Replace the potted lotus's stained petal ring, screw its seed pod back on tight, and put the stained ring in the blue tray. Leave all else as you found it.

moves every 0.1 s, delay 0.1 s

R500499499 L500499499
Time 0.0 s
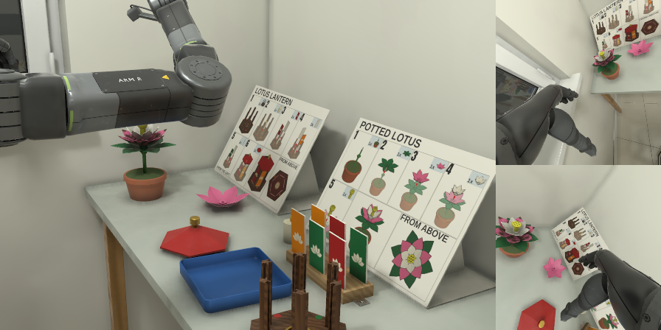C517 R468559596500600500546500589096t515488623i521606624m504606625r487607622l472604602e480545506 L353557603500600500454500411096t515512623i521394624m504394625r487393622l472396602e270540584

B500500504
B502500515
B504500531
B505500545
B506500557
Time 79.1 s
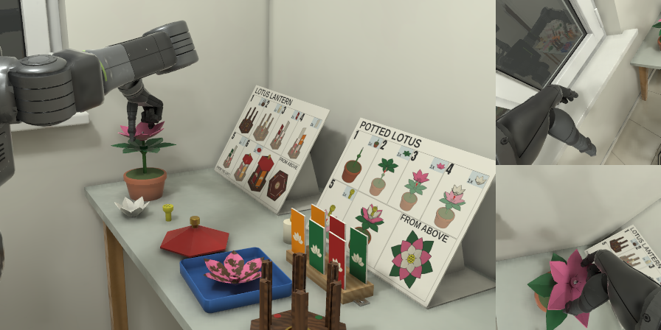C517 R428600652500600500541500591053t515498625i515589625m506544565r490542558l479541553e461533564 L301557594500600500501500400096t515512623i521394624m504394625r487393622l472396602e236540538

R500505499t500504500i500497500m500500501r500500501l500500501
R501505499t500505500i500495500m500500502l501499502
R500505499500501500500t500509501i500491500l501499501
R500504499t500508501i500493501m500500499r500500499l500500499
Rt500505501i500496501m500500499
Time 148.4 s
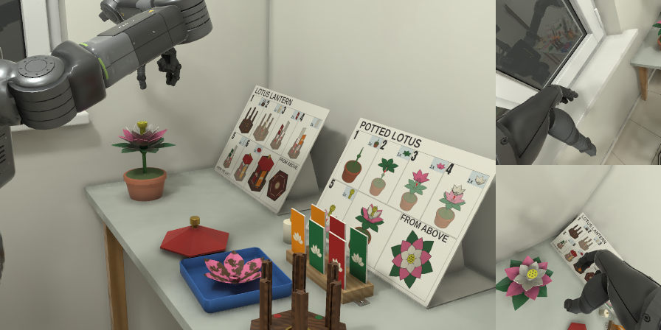C517 R442563636500600500572500569070t515504624i524589626m506589625r490541566l479539560e469516552 L301557594500600500501500400096t515512623i521394624m504394625r487393622l472396602e236540539

done
